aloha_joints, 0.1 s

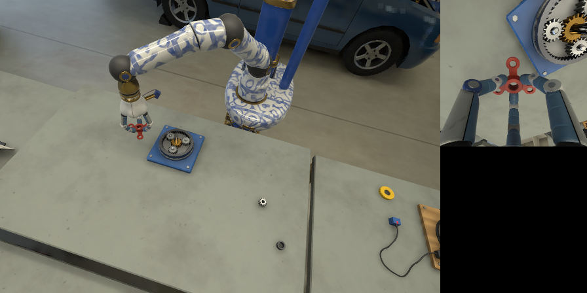R joints 23 43 -29 69 21 72 -78, 501 -355 102, 2 -1 -100, 89 45 1, 26, tips 0 -21 146, 18 10 146, -19 11 146. Torso joints 511. Base. Camera 937 18 774, -56 -8 -82, -29 95 11
[0.398, 0.744, -0.499, 1.212, 0.359, 1.250, -1.361, 0.19, 0.000, -0.021, 0.146, 0.018, 0.010, 0.146, -0.019, 0.011, 0.146, 0.511, 0.000, 0.000, 0.000]

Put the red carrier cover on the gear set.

[0.286, 0.656, -0.542, 1.344, 0.345, 1.224, -1.163, 0.08, 0.000, -0.009, 0.141, 0.002, 0.003, 0.138, -0.004, 0.002, 0.139, 0.511, 0.000, 0.000, 0.000]
